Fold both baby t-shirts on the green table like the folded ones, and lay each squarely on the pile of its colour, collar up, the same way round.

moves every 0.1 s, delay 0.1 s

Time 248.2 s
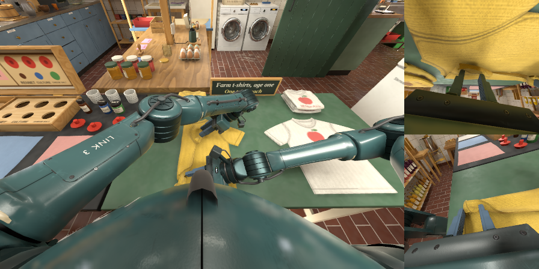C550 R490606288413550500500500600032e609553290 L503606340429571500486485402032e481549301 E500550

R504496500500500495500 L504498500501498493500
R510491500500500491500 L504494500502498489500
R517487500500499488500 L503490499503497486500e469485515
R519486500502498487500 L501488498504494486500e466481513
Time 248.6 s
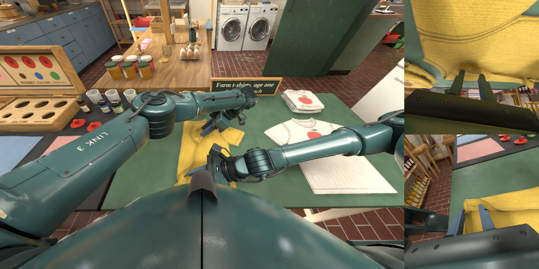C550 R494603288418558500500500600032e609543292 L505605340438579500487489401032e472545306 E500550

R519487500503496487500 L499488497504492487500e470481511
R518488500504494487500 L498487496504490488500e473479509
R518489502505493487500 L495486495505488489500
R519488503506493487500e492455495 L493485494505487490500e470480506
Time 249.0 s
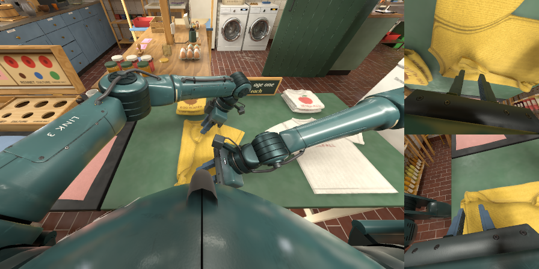C550 R502598288431572498493496600032e606520294 L504599339454589498498497400032e459537310 E500550

R521488504506493487500e500467489 L491485492504488490500e468482505
R523487504505492487500e505477487 L490483491504488491500
R523487504505492487500e508485487 L488482491505487490500
R523487505506492487500e510491488 L488483491505487490500
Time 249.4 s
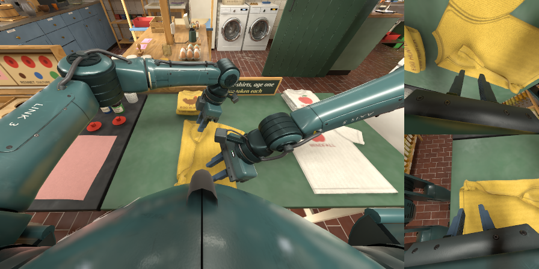C550 R511592290446584498480490598032e608509288 L500592335468595498516503401032e445530311 E500550

R523489505506492487500 L488485490504488490500
R521490506505491488500 L489487490503488492500
R518490506504489490500 L489490491503487494500
R517492506503487492500 L490492492502487495500
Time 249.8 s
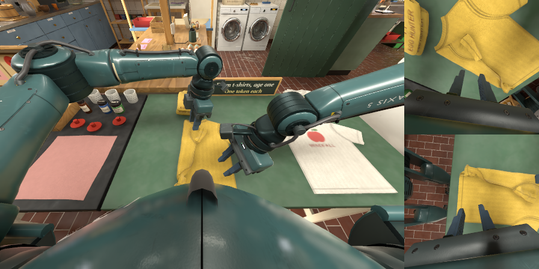C550 R521587293462593499466487593032e610505284 L495586331482598499535506407032e432528309 E500550

R515493507503486493500 L491493492501487496500
R515493509503486493500 L491493491501487497500
R515493510503485493500 L490493490501487497500
R514493511504485493500 L489493490501487497500
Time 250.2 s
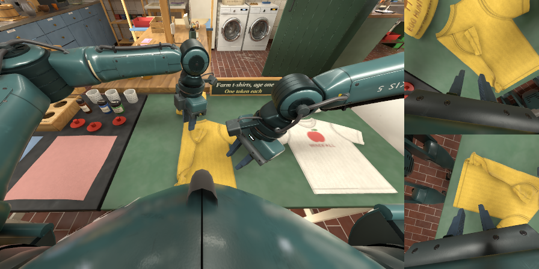C550 R528584296473596496446488583032e612505282 L491583327488599499553506415032e424528307 E500550

R514494511504485493500 L489494490501487497500
R515494512503485493500e496495499 L489494489501487497500
R515494513503485493500 L489495489501487497500
R514494514503486493500 L488495489501487497500
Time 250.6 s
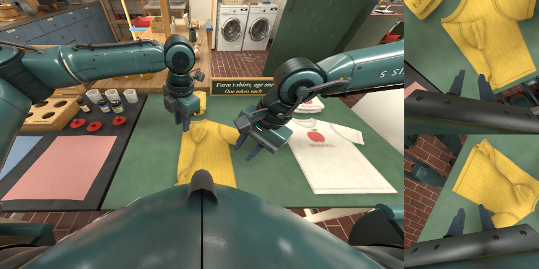C550 R534581301484599496428491569032e611503282 L486580323493600499569504427032e416527304 E500550

R514494514503486493500 L488495488501487497500
R515494514503485492500 L488495487501487497500
R515494515503486493500 L488496487500487497500
R511495513503489494500 L489497490500489498500
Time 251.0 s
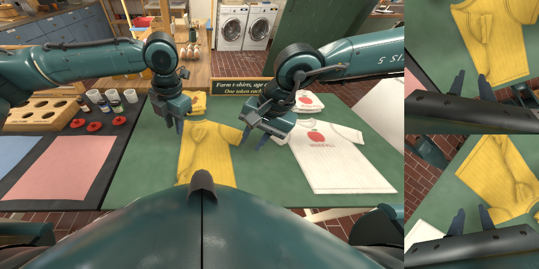C550 R540578307495600498414497551032e611502282 L481578318498600500582502442032e408527300 E500550

R508497509502492496500 L492498493500493499500
R505499505501495498500 L496499496500496499500
hold
R500500500 L501500500500500500500
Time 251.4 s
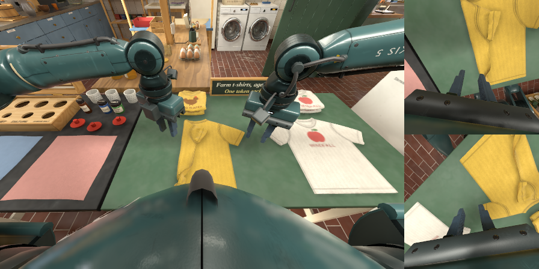C550 R543577310500600500409500542032e611502282 L478577315500600500587500451032e405527299 E500550

hold
R499500500 L500500499
R493501505 L500501496500499500500
R486503510e484495512 L501502492500497500500
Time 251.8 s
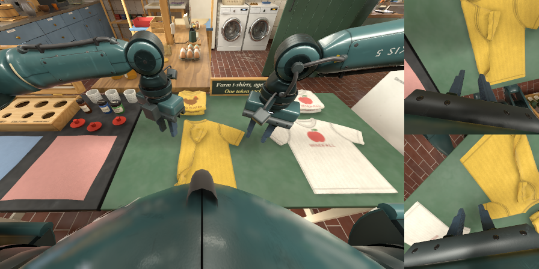C550 R543577310500600500409500542032e610502283 L478577315500600500587500451032e405527299 E500550

R478505517 L501503486500494500500
R472506522500500500504 L501504482500492500500e498496498
R469507523 L502506480500491500500
R469508523 L503506480500491500500
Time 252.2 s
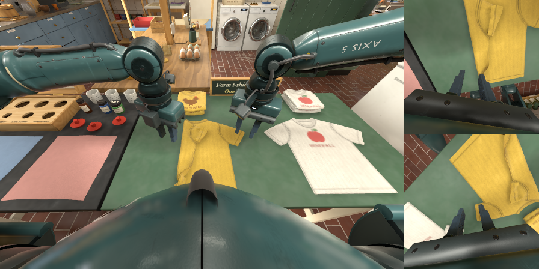C550 R533579318500600499409500542036e598501292 L479579308500600500591500459032e404526298 E500550

R469509524501500500500 L503507479500491500500
R470511523 L503508480500490500500
R470513522e467508517 L503510480500488500500
R470515521500500500504e467511516 L504512480499487500504
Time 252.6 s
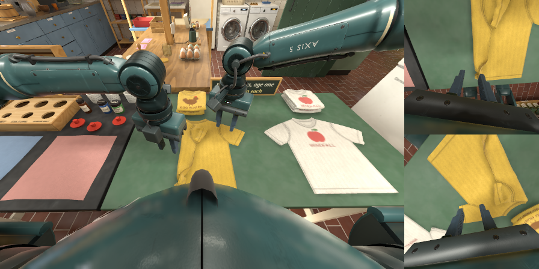C550 R520584328500600500409500542036e584505300 L480582300500600500596500473032e405527299 E500550

R471518520e468513514 L505515479499488500500
R473522519 L505518480500490500500
R476525517 L506521481500491500500
R479527514 L506523483500491500500
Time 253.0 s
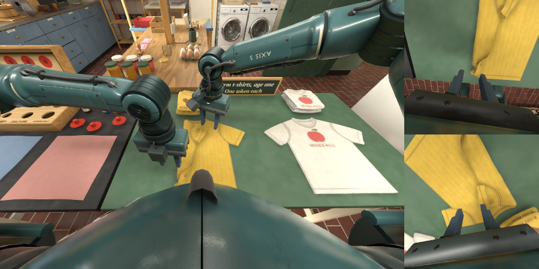C550 R507592336501600499409501542040e570512306 L482588291500600500599500489036e408531301 E500550

R485525509 L506522488500492500500
R492520505 L505517493500494500500
R497511502 L502510497500496500500
hold
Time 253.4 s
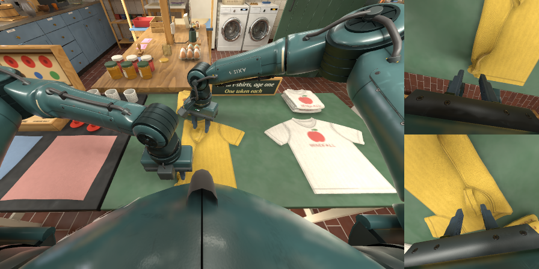C550 R502602339501600500409501542040e565518308 L484597286500600500600500500036e411535303 E500550

R500500500 L500500500
hold
L500500500
R500503500 L500503500
R500505499 L500507499
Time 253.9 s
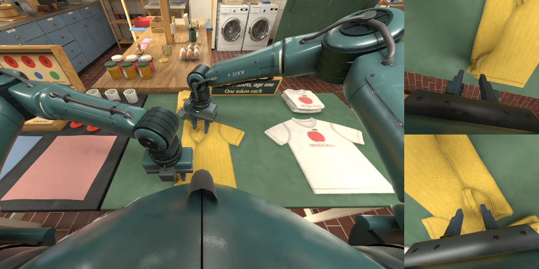C550 R502602340500600500409500542040e565518308 L484597286500600500600500501036e411535303 E500550

R500509499 L501512499
R500511500 L501515499
R500512500 L501516499
R499511500 L501515499
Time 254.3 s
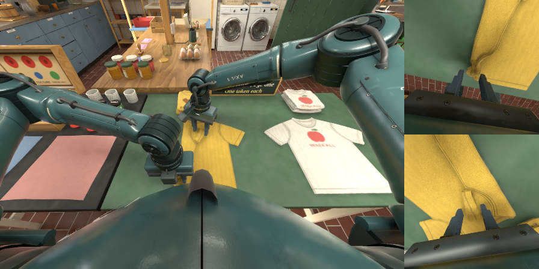C550 R502606339500600500409500542040e564521309 L484602286500600500600500501036e411539303 E500550

R499509500 L501512499
R500507500 L500509500
L500505500
hold
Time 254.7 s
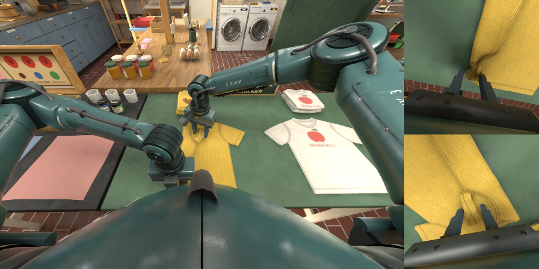C550 R502610339500600500409500542040e563522309 L485607286500600500600500500036e412542303 E500550

hold
R500500500500500500494 L500500500500500500495
hold
hold
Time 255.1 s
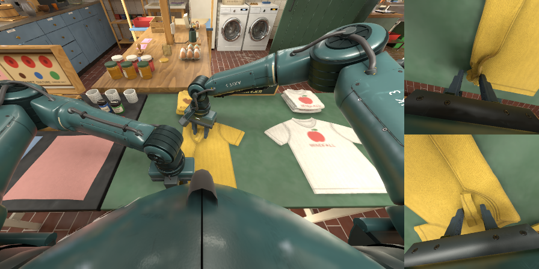C550 R502610339500600500409500542034e563522309 L485607285500600500600500501031e412542303 E500550

hold
R500500500500500500493 L500500500500500500495
hold
hold
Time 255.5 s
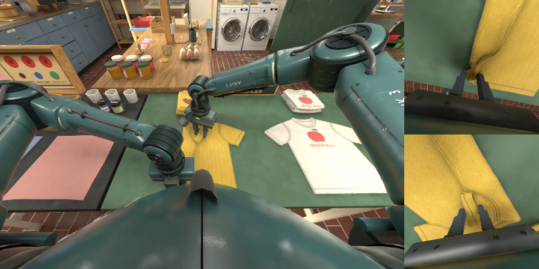C550 R502610339500600500409500542027e563522309 L485607285500600500600500501026e412542303 E500550

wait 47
R500500500500500500494 L500500500500500500493
hold
hold
hold
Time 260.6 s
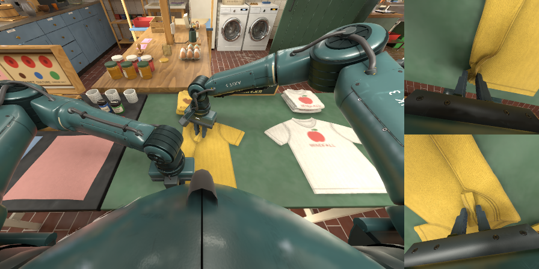C550 R502610339500600500409500542021e563522309 L485607285500600500600500501019e412542303 E500550

R500500500500500500494 L500500500500500500495
hold
hold
hold
R500500500500500500494 L500500500500500500496
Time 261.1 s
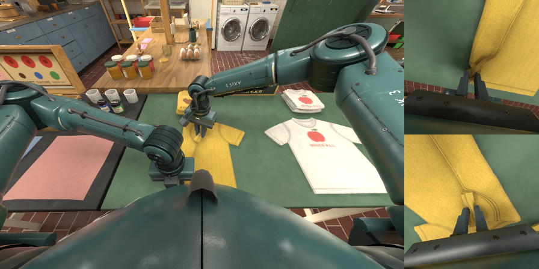C550 R502610339500600500409500542015e563522309 L485607285500600500600500501014e412542303 E500550

hold
hold
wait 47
R500500500500500500497 L500500500500500500495
L500500500500500500495
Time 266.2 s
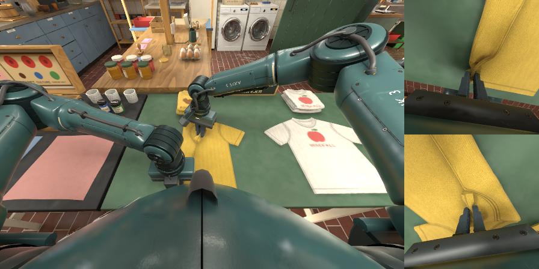C550 R502610339500600500409500542005e563522309 L485607285500600500600500501005e412542303 E500550

hold
R500500500500500500503
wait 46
R500500500500500500495
hold
hold
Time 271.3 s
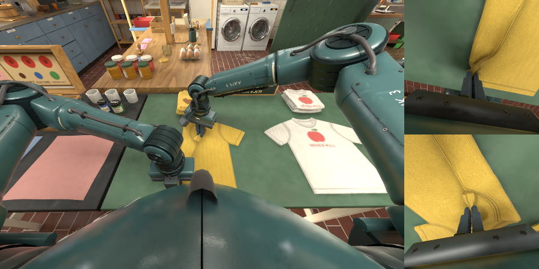C550 R502610339500600500409500542003e564522309 L485607285500600500600500500003e412542303 E500550

hold
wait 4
R499494500500499500500 L500497500
R497488500500497500500 L499494499
R494480499500495500500 L497492498
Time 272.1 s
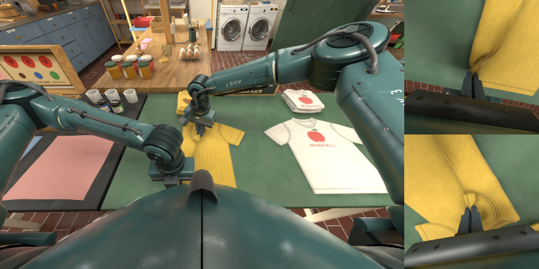C550 R501607339500600500408500540003e564521309 L484606285500600500600500500003e412541303 E500550

R491476498500494500500 L495492498
R487475498500492500500e493486497 L493493497
R484476498500489500500 L492494497
R481479498500488500500 L491496497
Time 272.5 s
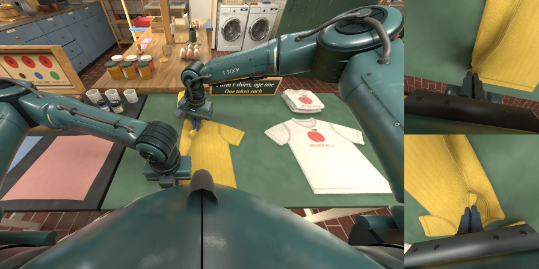C550 R496597338500600500404500529003e561516308 L482603284500600500600500501003e409539301 E500550

R478481498500488500500 L491497497
R476485498500488500500 L490498498
R474489497500488500500 L489498498
R472494497500487500500 L488500497
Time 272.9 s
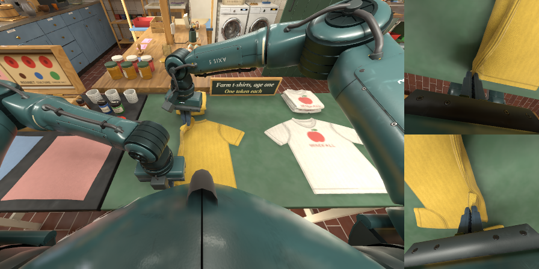C550 R486590338500600500401500512003e553516308 L477602283500600500600500500003e404539299 E500550

R472499498501487500500 L487502497e486498491
R471503499501487501500 L486505497e485498490
R473505500500487501500 L487506498
R479507500500490500500 L490506499
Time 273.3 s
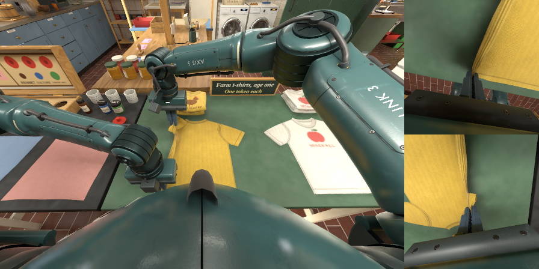C550 R474591337500600500400500492003e542520307 L472604282500600500600500500003e398538295 E500550

R485506500500493500500 L493505500
R492504500 L497503500
hold
L500501500
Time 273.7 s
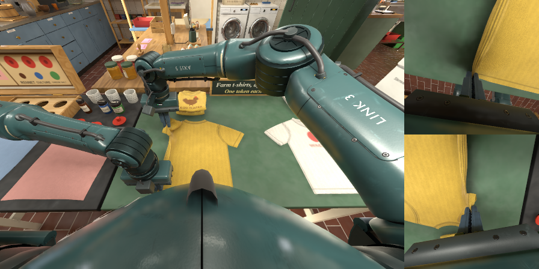C550 R470593337500600500401500486003e537522306 L470605282500600500600500500003e396539293 E500550

hold
R501500500 L500500500
R504497500500501502500 L502497499500500501500
R508494500500503504500 L504494499500500502500
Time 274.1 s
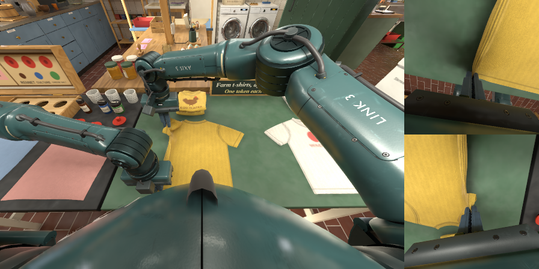C550 R471592337499600500401499487003e539522306 L470605282499600500600501501003e397539294 E500550

R514491501500506507500 L508492499500500504500
R518491501499509508500 L510491498500500505500
R520494500498510510500 L511492499500501505500
R519497500498509510500e537496503 L511495500500500506500
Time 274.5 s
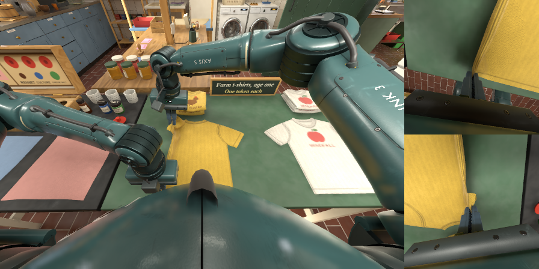C550 R477589337487599500401487498003e552518308 L474602281493600500600507500003e405537299 E500550

R518500500498509511500e537497501 L510497500500500506500
R517502500498509511500e536501500 L510497500500500507500
R516504500497508511500 L510498500500500507500
R515506501497508510500 L510499499499500507500
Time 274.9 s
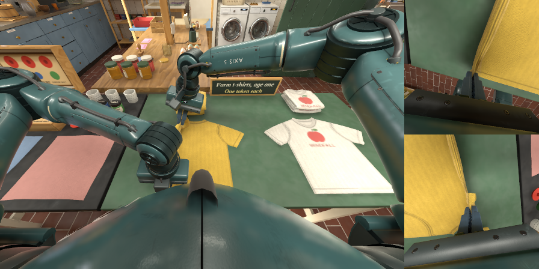C550 R485590337472596499405472511003e568519308 L478600281483599500599517500003e417535305 E500550

R516509501497508510500 L509501500499500508500
R516512501497508511500 L509503500500500508500
R515514501496508511500 L509505500500500508500
R513516501496508511500 L508506500500500508500
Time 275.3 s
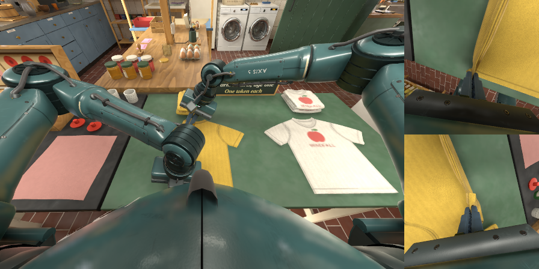C550 R491594338457590499412459524003e581525307 L482601281472596500596528500003e428536309 E500550

R512518500496508510500 L508507500500500509500
R511518500497507509500 L507507499500500509500
R508515500497505508500 L506506499500500507500e522497503
R505510501498504506500 L504505500500500505500e517492502
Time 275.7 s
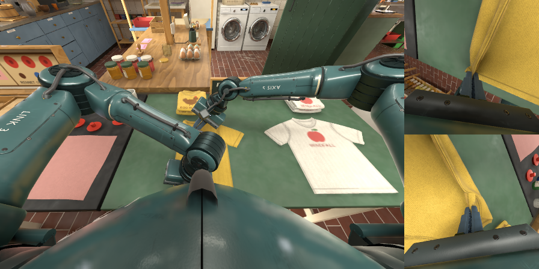C550 R496602338445584500422449535003e590533304 L485604281460592500592540500003e440537311 E500550

R502505501 L502503501500500503500
R501502500499501501500
hold
R500500500
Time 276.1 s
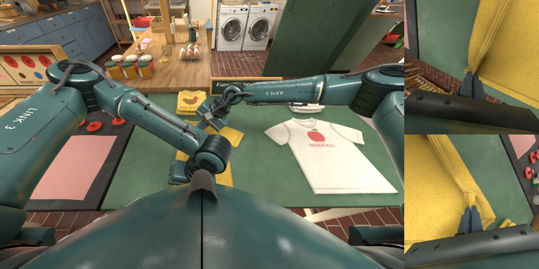C550 R497603338443582500424447537003e592535304 L486605281458591500591542500003e442535311 E500550

hold
L500500500500500501500
R500503500502502503500 L501503500500500505500
R501508501505504506500 L503506500500500509500e523498501
R503511501506505508500 L504507499500500511500e529493500
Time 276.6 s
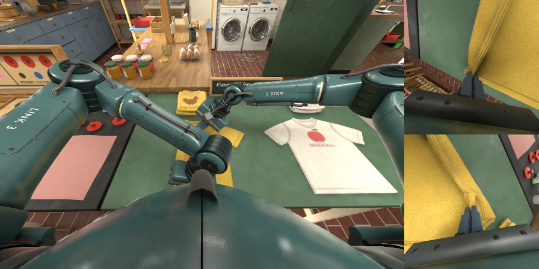C550 R497604338441580502426444538003e594536303 L486606281453589500589547500003e447535311 E500550

R502510502506505508500 L504507500500500511500e528495499
R501507501504504505500 L502505500500500507500
hold
hold
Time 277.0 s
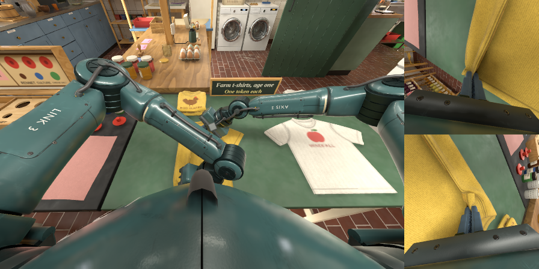C550 R497608338434574512434435538003e596538301 L487609281443582500582557500003e455535310 E500550

R500500500
R500500500500500500515 L501500500500500500513
R501499500 L501499500
R502497500 L502498500
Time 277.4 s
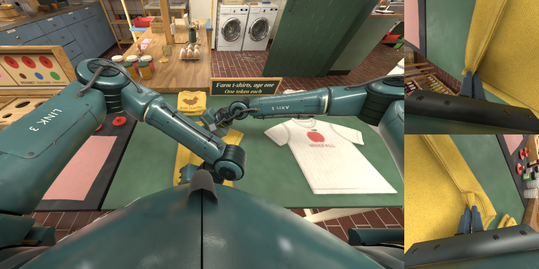C550 R497608338434574512434435538013e597538301 L487609281443582500582557500011e455535310 E500550

R502497500
R502498500 L502498501
R503499500 L502498500e504496499
R504498500 L503498500e506491499
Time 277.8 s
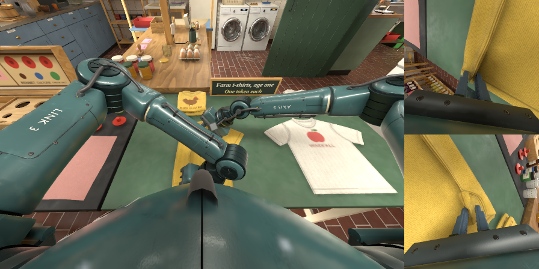C550 R498607338434574512434435538018e598538301 L488608281443582500582557500016e456534310 E500550

R507495499500498497500 L505496500500500498500e504487499
R511492498500496494504 L509492502500500494505e500485499
R516489497500494491500 L512489502500500491500
R520485498500492488504 L515485503500500489505
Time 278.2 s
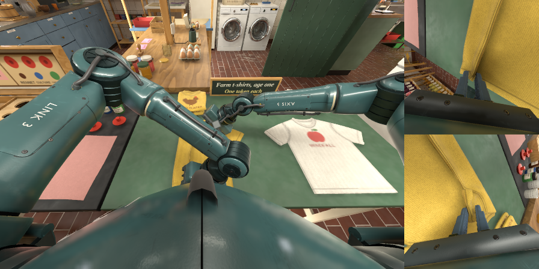C550 R502604338438578509428439535022e599534300 L491605282447585500585553500021e456528310 E500550

R523483497500491486500 L517483503500500488500
R525482497501490485503 L518481504500500486504
R526481496501490484500e498476498 L519481504500500486500
R525482496500490484500e497476498 L518481504500500487500
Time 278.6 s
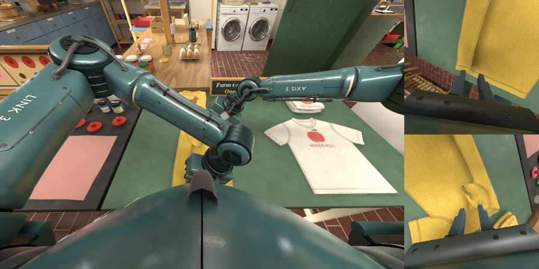C550 R512597337455589503414455524028e600525299 L498598283464593500593536500028e450524310 E500550

R516489497500494490500e497485499 L512488502500500491500
R506496500500498496500
hold
L500500500
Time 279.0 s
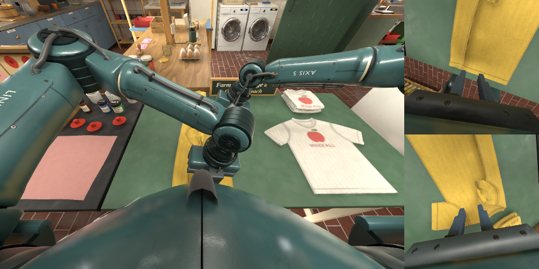C550 R518593336466594500407467517028e599521298 L502594284474597500597526500028e448523310 E500550

R500500500
R506501500500502498500 L506500499500500499500
R513502501499504496500 L513501499500500497500
R521503502498507493500 L521503498500500494500
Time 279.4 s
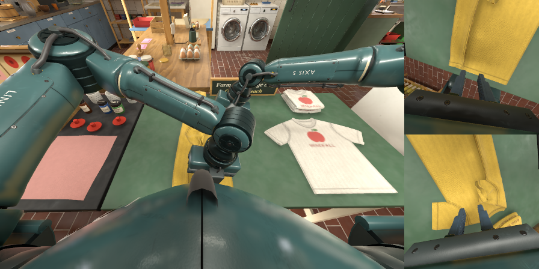C550 R519593336468595500407468519028e600520298 L504594284475597500597525500028e449524310 E500550

R526504503498509491500 L525504497500500493500
R527506503498510490500 L525505496500500492500
R525507503498511489494 L524507497501500492494
R523509503498511489500 L521509497500500492500
